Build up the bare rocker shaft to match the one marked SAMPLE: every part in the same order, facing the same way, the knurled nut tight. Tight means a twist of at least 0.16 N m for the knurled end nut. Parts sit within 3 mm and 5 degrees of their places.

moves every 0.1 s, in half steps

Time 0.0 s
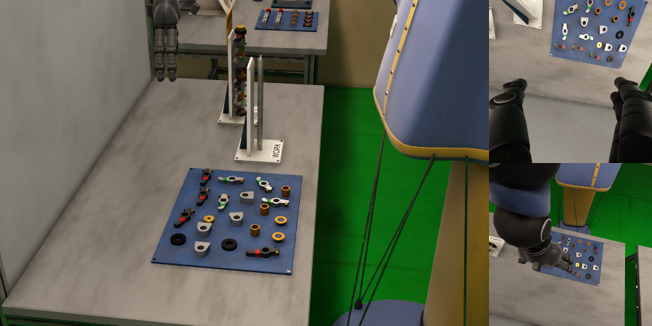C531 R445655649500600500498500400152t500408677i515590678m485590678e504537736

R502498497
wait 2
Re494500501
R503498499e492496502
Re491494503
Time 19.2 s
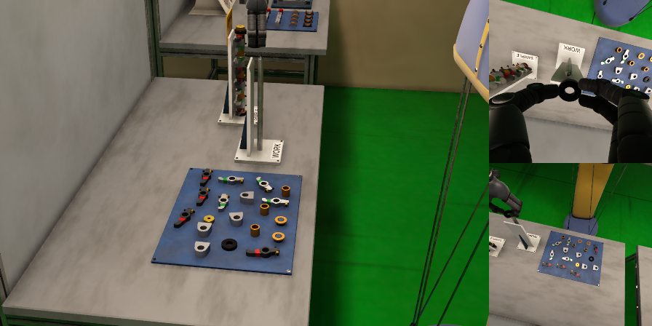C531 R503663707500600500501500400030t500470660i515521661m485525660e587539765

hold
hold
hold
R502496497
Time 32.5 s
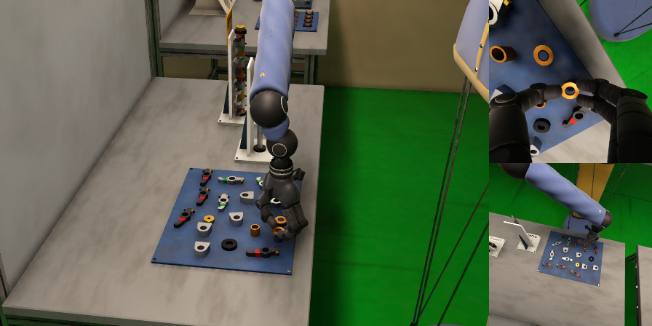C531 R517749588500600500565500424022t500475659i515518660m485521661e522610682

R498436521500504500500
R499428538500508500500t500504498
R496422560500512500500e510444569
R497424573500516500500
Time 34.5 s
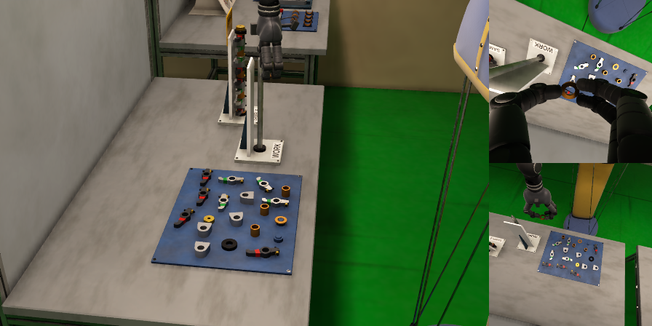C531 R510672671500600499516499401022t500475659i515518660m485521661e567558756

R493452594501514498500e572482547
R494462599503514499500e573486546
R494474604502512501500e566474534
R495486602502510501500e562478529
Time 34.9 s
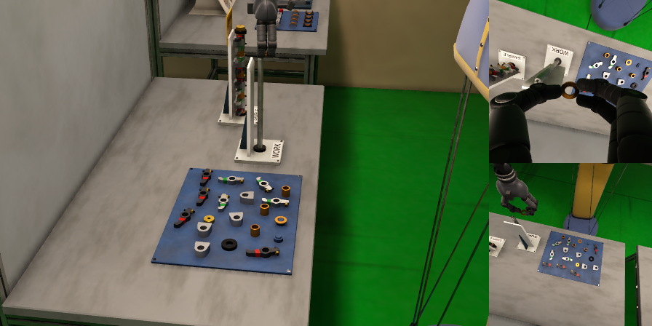C531 R509665694500600499506499400022t500475659i515518660m485521661e583554765

R492494595502508501500e551480521
R495506583501508498500e542494520
R497518548e519504510
R501528517e502508501
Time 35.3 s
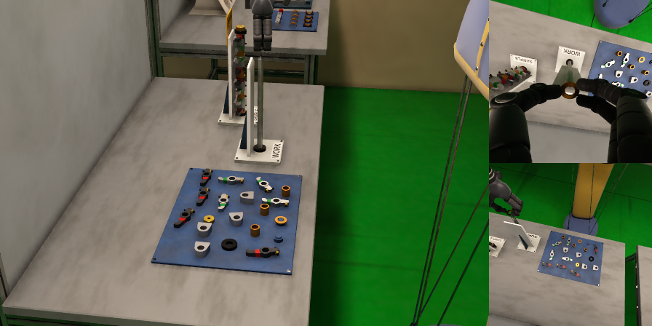C531 R507667708501600499501499400022t500475659i515518660m485521661e591551769

R500520500
R502506497
R505502496
hold
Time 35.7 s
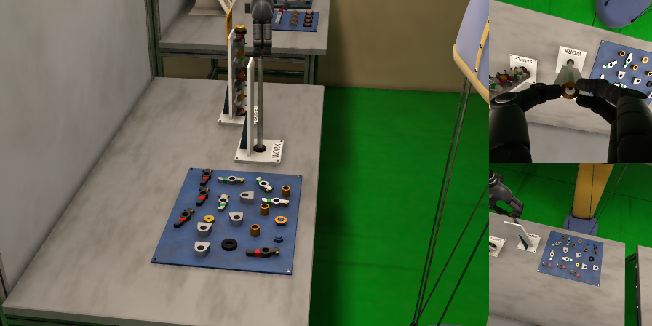C531 R507671709500600500502500400022t500475659i515518660m485521661e591552769

hold
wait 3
R502496497
hold
R502494497
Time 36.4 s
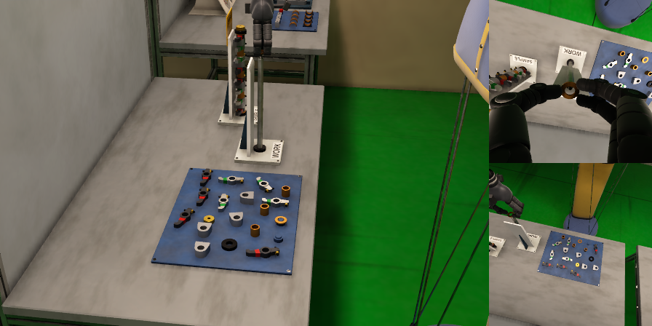C531 R507671708500600500502500400022t500475659i515518660m485521661e591552769

R502496497
hold
hold
R502506497
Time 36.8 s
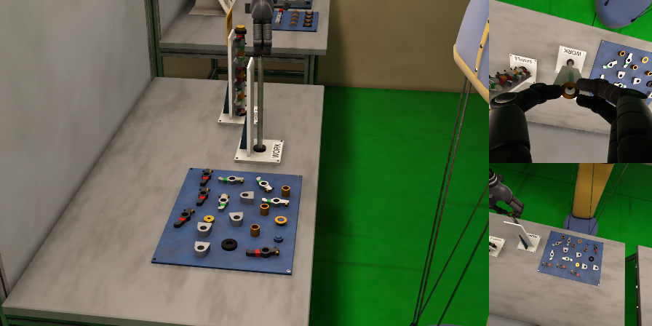C531 R507671708500600500502500400022t500475659i515518660m485521661e591552769

R502514497
R503518499
R503518499
R502516497
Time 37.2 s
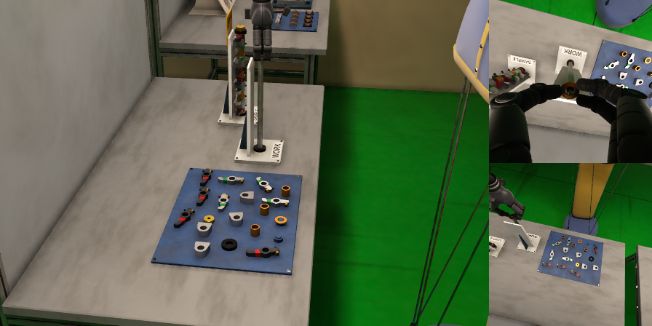C531 R507675708501600500502500400022t500475659i515518660m485521661e590554769

R502512497
R502512497
R502510497
R503504499t500503499m500495498
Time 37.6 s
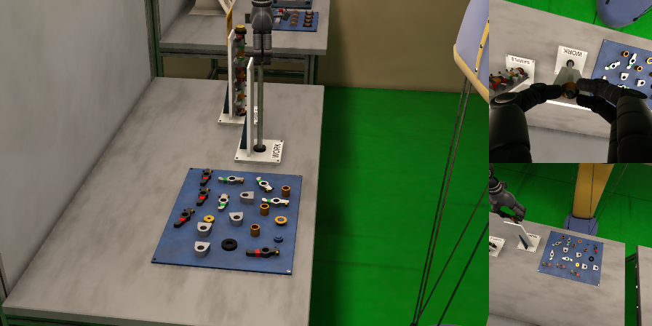C531 R507678708500600500502500400022t500475659i515518660m485521661e589555768

R503500499
R502498497
hold
R502498497501500503500
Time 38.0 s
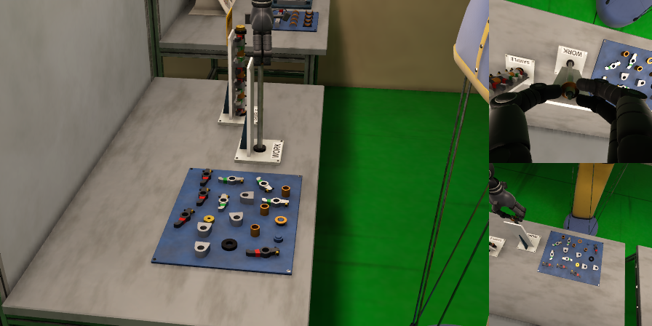C531 R507679708500600500502500400022t500475659i515518660m485521661e589555768

R504510498501500510500
R504526498499500516500
R506534499499500523500
R507536497501500532500
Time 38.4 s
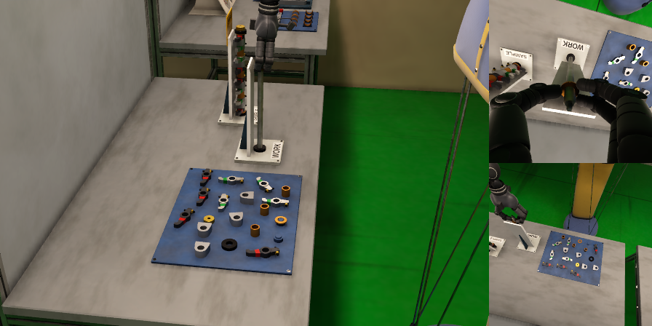C531 R507685708487599500502500400022t500475660i515518660m485520661e595559771

R507536497500500536500e572526529
R507536497498500535500
R505546496499500531500
R505562496499500523500
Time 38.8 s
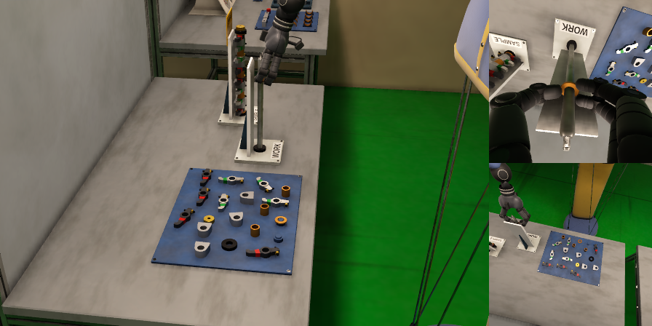C531 R507695708465594500501501400022t500474660i515517659m485520660e607564776

R504576498497500515500
R504584498
R504588498e473526490
R502590497
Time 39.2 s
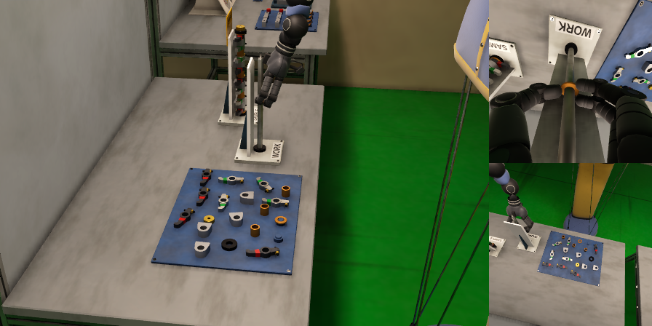C531 R507714708461592499501500400021t500475660i515517659m485520660e605571775

R504590498
R504590498
R506592499e455538477
R504588498e458542477
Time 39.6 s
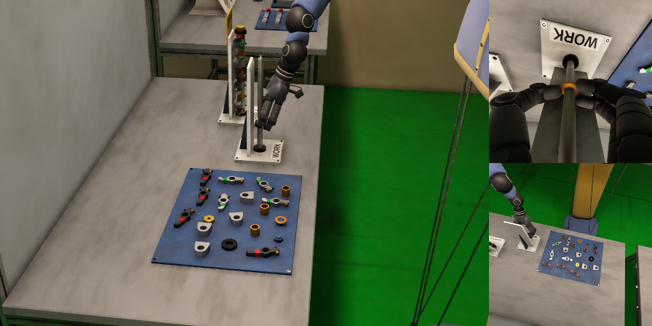C531 R507735708461592499501500400021t500475660i515517659m485520660e596578771

R504576498502500501500e478554483
R504562498e491550489
R504544501
R504528498
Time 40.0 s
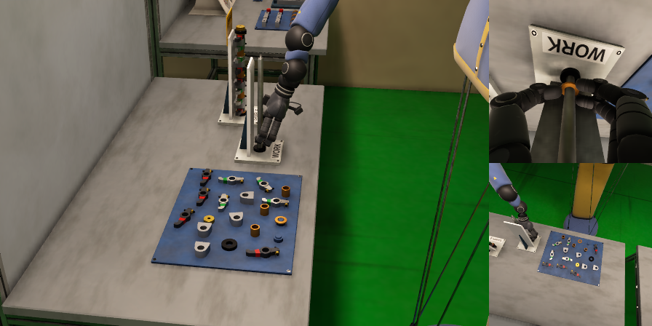C531 R507747708461592500501500400021t500475660i515517659m485520661e592587768

R504518498
R504510498
R504504498
hold
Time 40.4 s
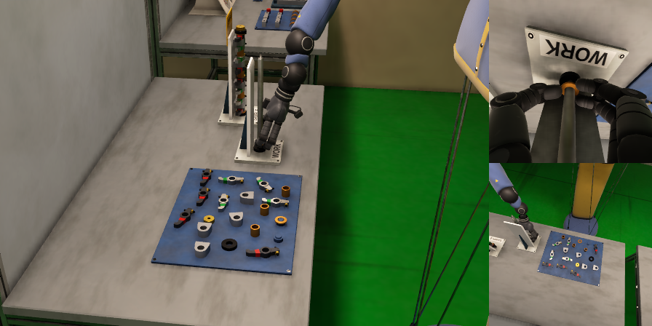C531 R507750708460592500501500400021t500475660i515517659m485520661e591589767

hold
R501496498
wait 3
Ri500499500
Rt500501499m500499499
Rt500499500i500501500m500501500
Rt500498500i500502500m500502500
Rt500496500i500504500m500504500
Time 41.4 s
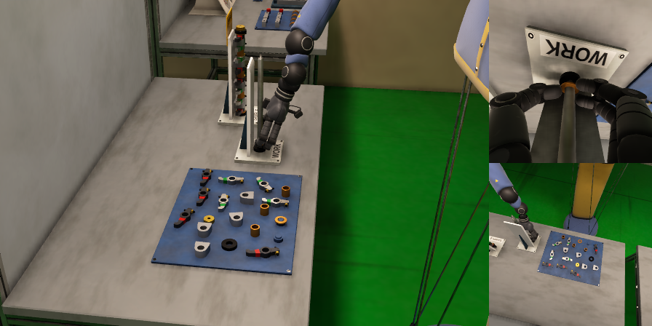C531 R507750708461592500501500400023t500474659i515518659m485521660e591589767

Rt500494500i500508500m500507500
Rt500492500i500513500m500510499
Rt500495500i500511501m500508500
hold
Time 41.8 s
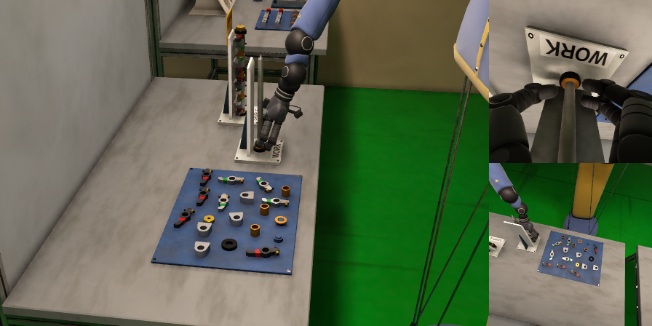C531 R507750708461592500501500400040t500467659i515529660m485530660e591589767

Rt500500499
Rm500501500
hold
hold
R513494499
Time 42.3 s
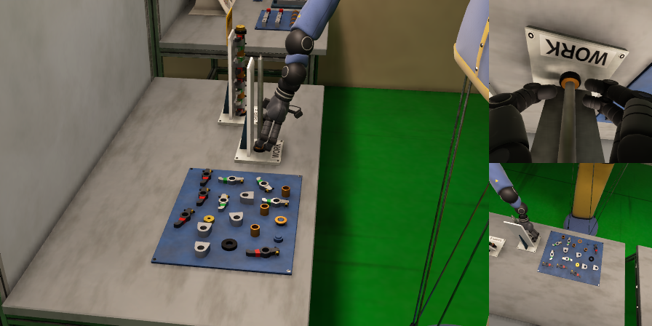C531 R507750708461592500501500400043t500466658i515532660m485532660e591589767

R526490498
R537486498
R545482497
R549480499
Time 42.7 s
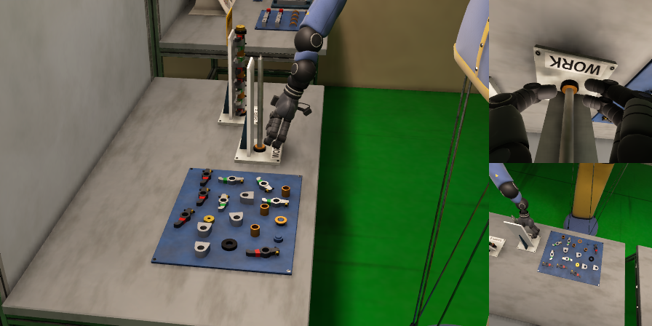C531 R516747708461592500501500400043t500467658i515532660m485532660e597587770

R547482498e548502518
R534486499
R522492500
R508494498
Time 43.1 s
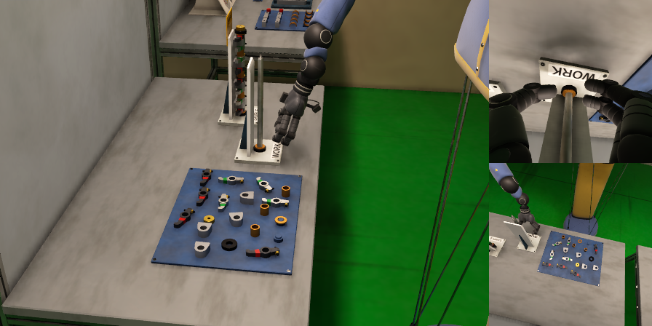C531 R522745708460592500501500400043t500467658i515532660m485532660e604587773

R504498498
hold
hold
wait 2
Rt500498502i500503502m500502502
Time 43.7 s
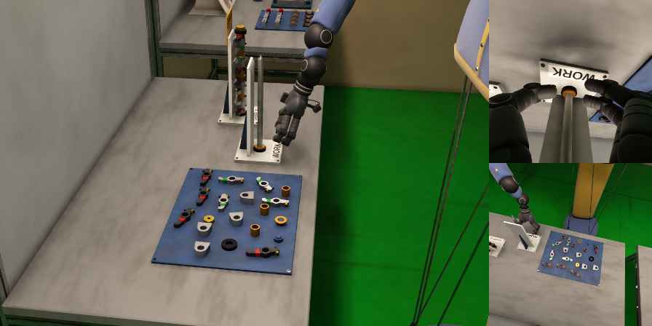C531 R522745708461592500501500400043t500467658i515532660m485532660e605587773

Rt500487512i500515512m500515512
Rt500467520i500536519m500536519
Rt500453516i500544516m500545516
Rt500457506i500538506m500538506
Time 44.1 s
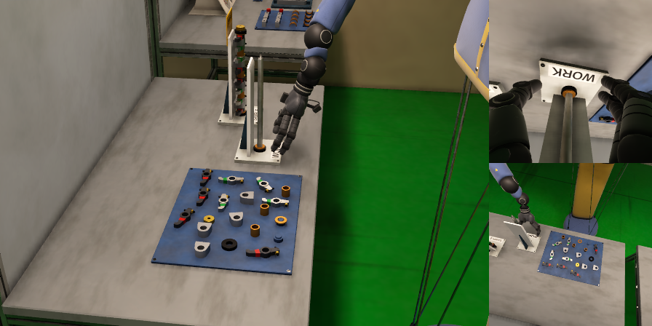C531 R522745708461592500501500400123t500427679i515572680m485573680e605587773

Ri500520500m500520500
Rt500488498i500513498m500512498
hold
hold
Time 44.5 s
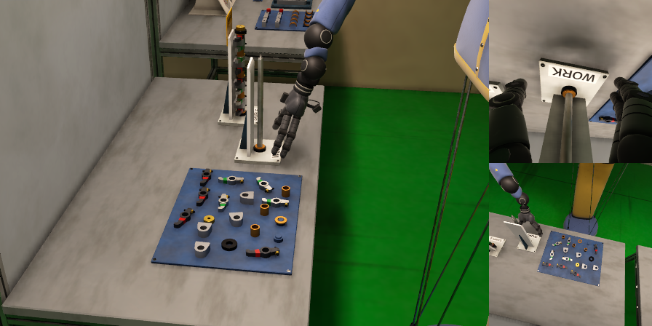C531 R522745708461592500501500400152t500408677i515590678m485589678e605587773

R499492480499500497500t500509500i500490500m500491500
R495486461499500494500t500512500i500487500m500488500
R490482438501500491500t500511500i500489500m500489500
R489480426501502488500t500509499i500489499m500490499
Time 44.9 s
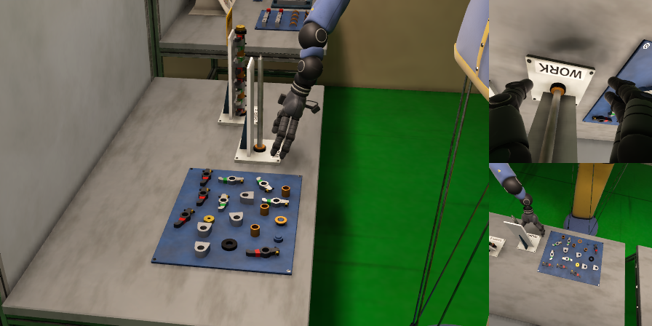C531 R521743701464593499502500400136t500419677i515578678m485578679e600588771

R486476412501502488500t500507500i500489500m500489500e426508468
R484474408502500487500t500506500i500489500m500489500e414506460
R481474406500500486500t500506500i500488500m500488500e408506451
R475476404500502486500t500507499i500488500m500489500
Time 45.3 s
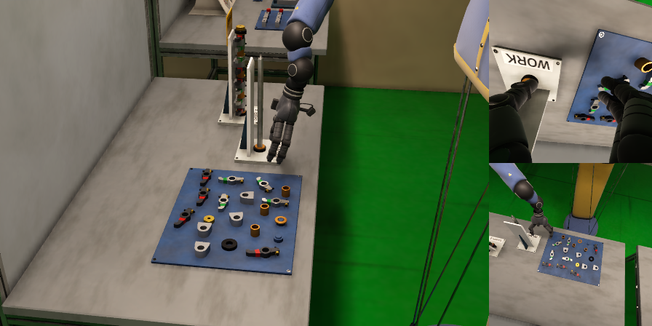C531 R517738679474597499500499400112t500429677i515563678m485563678e582590763

R464480409501502484500t500508499i500490500m500490500
R449482414501502484500t500508500i500495500m500495500
R434488425502502487500t500509500i500497500m500496500e406506428
R425492431501500488500t500506500i500499500m500500499e412504427
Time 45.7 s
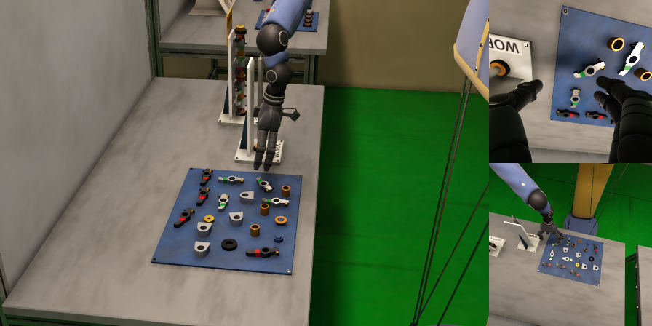C531 R505736662484599500499500400094t500439677i515556678m485556678e562592748

R420494440499500490500t500501500i500495500m500495500e420502428
R418494443501502491500t500501500i500499500m500499500
R418496446501502491500i500499500m500498500
R417496445499502490500t500510500i500495500m500494500
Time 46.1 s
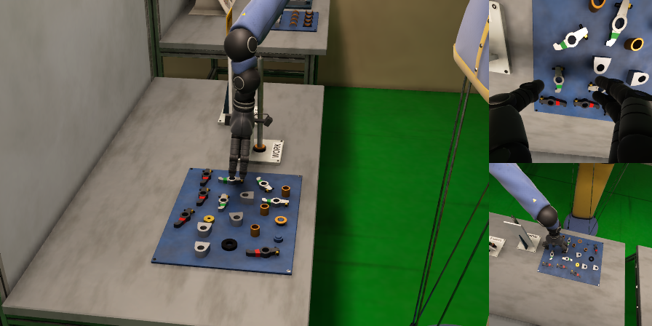C531 R487735650491600500498499400090t500441677i515553678m485553678e545593732

R416496446501500491500t500503500i500501500m500501500
R416498446501500491500e435506409
R425502450501502491500t500498500
R436510455502502494500
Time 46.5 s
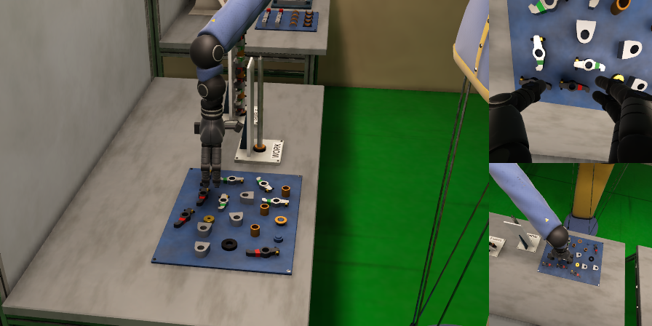C531 R469736639499600500497500400088t500444677i515554678m485554678e532594713

R459524471
R480530487500500500500
R495524497500500500500
R502514497
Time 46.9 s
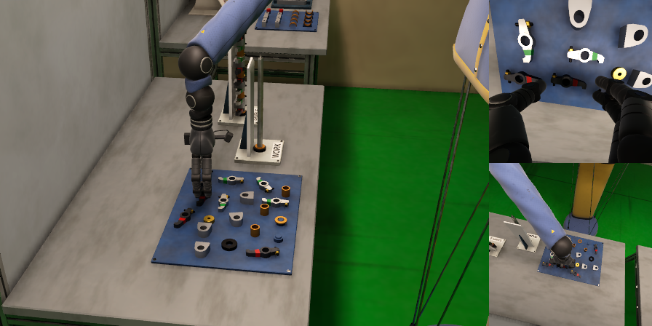C531 R465742636500600500497500400088t500444677i515554678m485554678e528599705

hold
hold
hold
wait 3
R502498501
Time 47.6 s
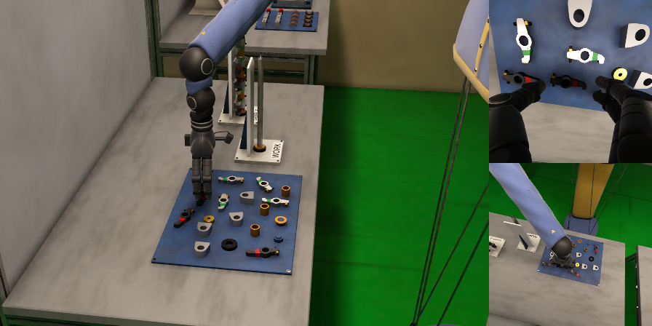C531 R465742636500600500497500400088t500444677i515554678m485554678e528599705

hold
hold
R503496499
hold
hold
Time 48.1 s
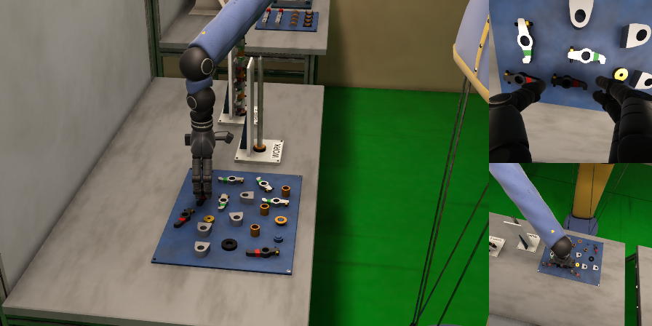C531 R465743636500600500497500400088t500444677i515554678m485554678e529599705

R500510500
R501524503
R502532501
R501530498
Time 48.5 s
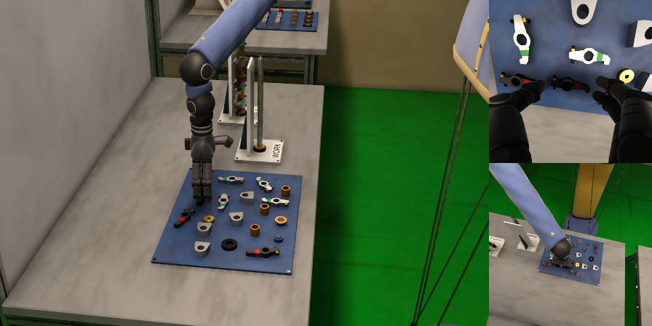C531 R465746637500600500497500400088t500444677i515554678m485554678e529602703

R502524497e497516483
R502512497
R501502498
hold
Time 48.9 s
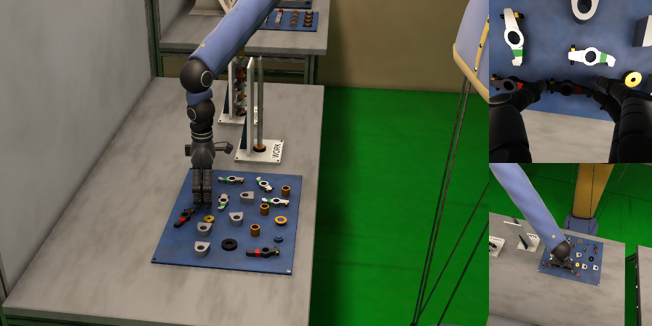C531 R465751637500600500497500400088t500444677i515554678m485554678e528604702

hold
R501496498500502500500
hold
hold
